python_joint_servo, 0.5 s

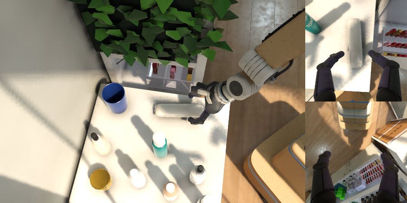R joints 125 -13 -93 92 -77 32 108, 283 24 247, 0 0 -100, 0 100 0, 126, tips 0 -74 146, 0 74 147. L joints 107 -13 139 109 20 -20 -32, 433 478 52, 36 36 -86, 79 -61 8, 62, tips 0 40 146, 0 -39 147. Torso joints 470. Camera 174 746 962, 35 -18 -92, -57 -82 -6
right.servo_j([2.189, -0.225, -1.626, 1.614, -1.342, 0.562, 1.889])
right.gripper.move(0.126)
right.move_thumb(0.000, -0.074, 0.146)
right.move_index(0.000, 0.074, 0.147)
left.servo_j([1.865, -0.229, 2.434, 1.897, 0.342, -0.351, -0.551])
left.gripper.move(0.062)
left.move_thumb(0.000, 0.040, 0.146)
left.move_index(0.000, -0.039, 0.147)
torso.move(0.470)

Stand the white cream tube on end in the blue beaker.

right.servo_j([2.190, -0.225, -1.626, 1.614, -1.342, 0.563, 1.889])
left.servo_j([1.762, -0.237, 2.441, 1.833, 0.302, -0.386, -0.475])
